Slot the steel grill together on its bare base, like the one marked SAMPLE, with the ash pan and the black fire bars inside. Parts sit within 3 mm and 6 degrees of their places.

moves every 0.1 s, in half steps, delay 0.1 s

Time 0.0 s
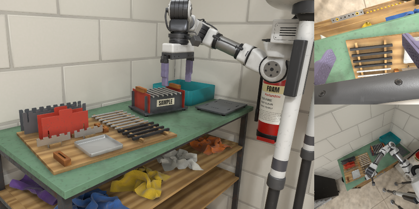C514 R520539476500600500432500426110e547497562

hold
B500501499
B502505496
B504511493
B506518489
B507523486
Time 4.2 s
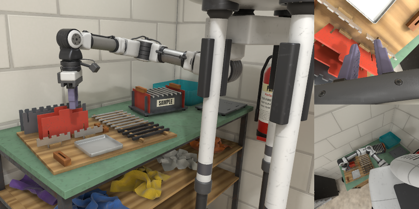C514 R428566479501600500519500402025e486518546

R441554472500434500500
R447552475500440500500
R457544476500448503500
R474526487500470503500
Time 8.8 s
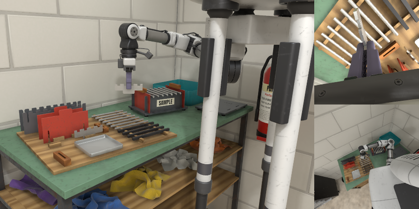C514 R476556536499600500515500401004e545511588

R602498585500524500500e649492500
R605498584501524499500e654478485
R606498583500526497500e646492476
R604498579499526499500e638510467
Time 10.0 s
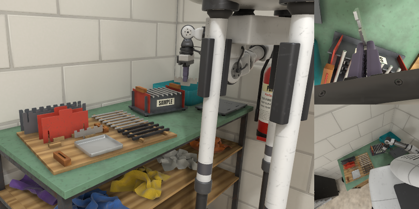C514 R540556585500600500462500407004e625510565

R608522566500524500500e553524440
R602546560501522499500e546536448
R595566554500520497500e537544458
R591576549501518499500e531544461
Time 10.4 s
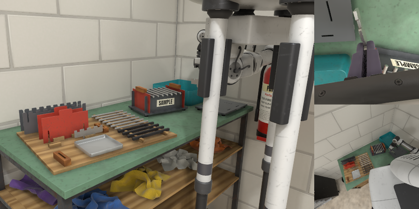C514 R561562598499600500448500415004e637515552

R588578550501518499500e526540464
R585578547500520500500e520540470
R569570537500516500500
R542558523
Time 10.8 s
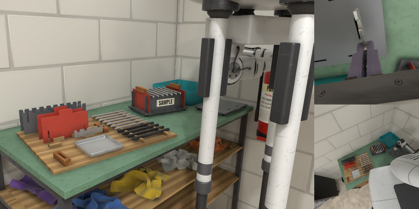C514 R581579609499600500436499423004e643526543

R516542509501502499500
hold
hold
hold
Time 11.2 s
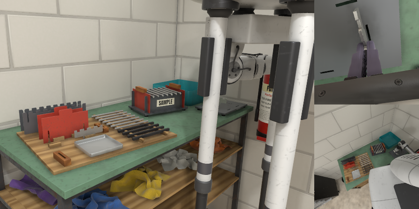C514 R583585610500600500435500424004e644529543

hold
R499502499
R499506499
R496510499
R496510499
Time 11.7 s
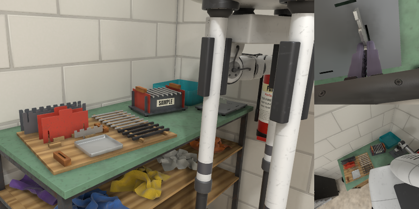C514 R582586610500600500435500424004e644529543

R494510497
R497510497
R497510497
R499510499
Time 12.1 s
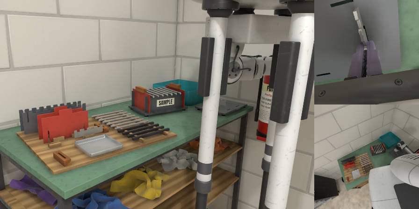C514 R582588609500600500435500424004e644530543

R499510499
R500510500
R501510501
hold
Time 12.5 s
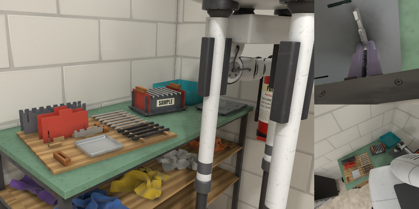C514 R581590609500600500435500424004e643532543

R501504501
R501502501
R501502501
R501504501
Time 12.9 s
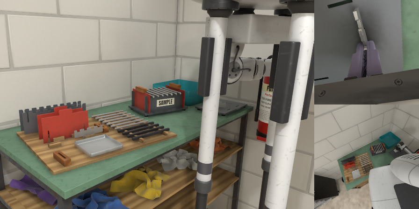C514 R582591610500600500435500424004e643532543

R501506501
R500508500e501500499
R500510500e501500499
R500512500
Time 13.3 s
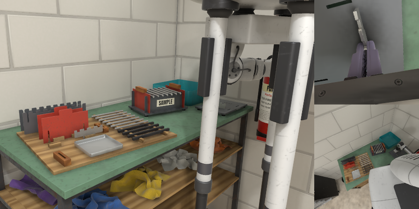C514 R582592610500600500435500424004e643533543

R500508500
R500504500
R500502500
hold
hold
R500502500500500500510
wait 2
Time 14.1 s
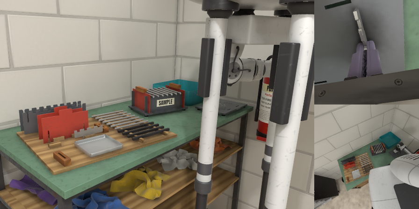C514 R582594610500600500435500424004e643533543

hold
hold
hold
R500492500
R500470500
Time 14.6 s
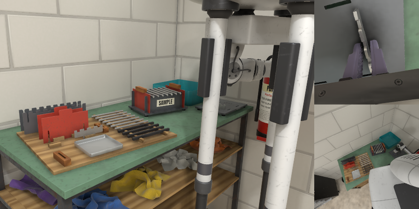C514 R582594610500600500435500424014e643533543

R490450496500498500510
R468444484500492500500e496470510
R441452469500484500500e491472522
R412468456500478500500e481478535
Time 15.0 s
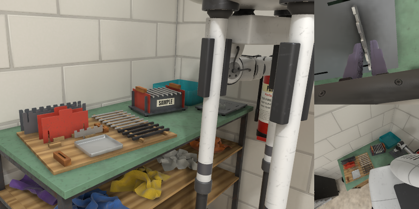C514 R579586608500600500437500423015e643530544

R392480445500474500500e473486546
R386488440500472500500e466490553
R388490436499470501500e459494558
R389490434499470501500e451496564
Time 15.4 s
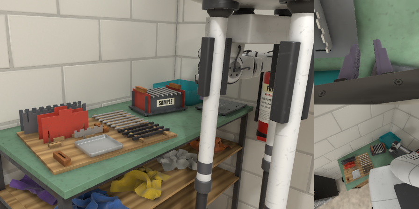C514 R556580596500600501453501412024e636526555

R390488433500470500500e440492570
R392488431500470500500e429488573
R392490428499472501500e420490573
R392490428499472501500e412492574
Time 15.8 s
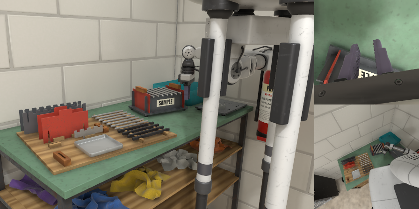C514 R534578582500600501473501404024e622523570

R393490427499470501500e400488571
R397488425500470500500
R399488424500470500500
R398488421499472501500
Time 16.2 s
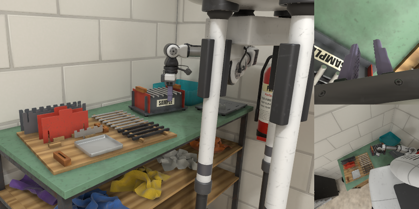C514 R513576566500600501494501400024e599521583

R398490421499472501500e364490542
R400490420499470501500e361484531
R403490417500470500500e358480520
R404488415500470500500
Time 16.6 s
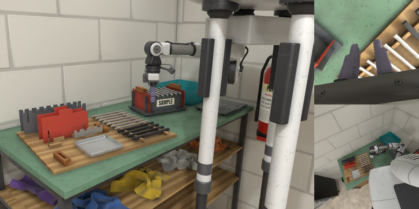C514 R495574552500600500512500401024e578519589

R404488412499470501500
R405488411499470501500
R408490411499472501500e362490472
R409490409501472501500e370482463
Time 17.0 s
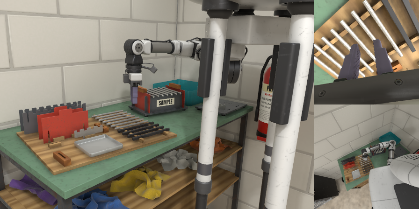C514 R476571534500600500532500405024e548517589

R411490408500472503500e374488453
R412488407499470501500e379494444
R415496406499470501500e388498438
R421518409500472500500
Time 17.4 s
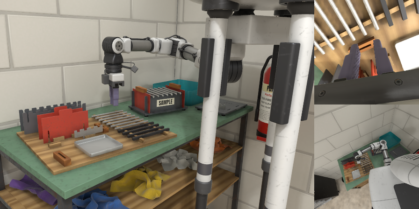C514 R458569514500600500551500414024e522514579

R431538422500476500500
R450552442499484501500
R471548467500490503500
R488528486
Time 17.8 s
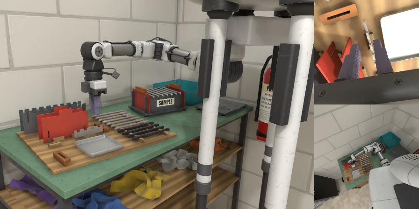C514 R444577497501600500565499424024e502519566

hold
hold
hold
hold
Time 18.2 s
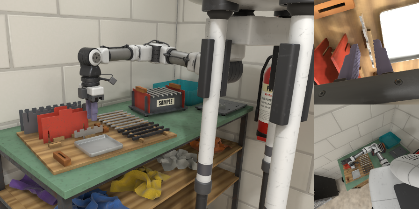C514 R443579496500600500566500425024e501520566

R500518500e500504503
R499538501e499514501
R499550501e500524503
R500550500e499526501
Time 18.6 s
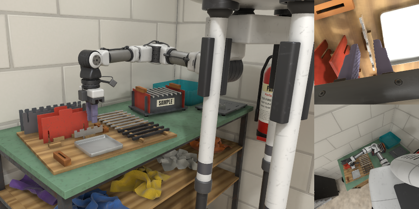C514 R443584496500600500566500425024e501523566

R500542500e499518499
R500532500
R500516500
hold
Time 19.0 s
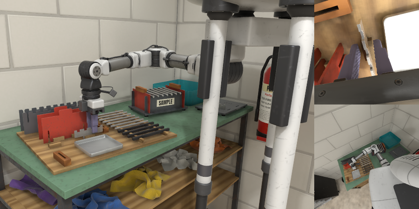C514 R443592496500600500566500425024e501526566

hold
hold
R500502500499500499476
hold
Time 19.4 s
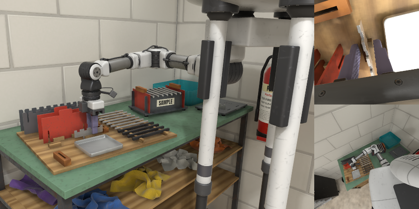C514 R443592496500600500566500425024e501526566

hold
hold
hold
hold
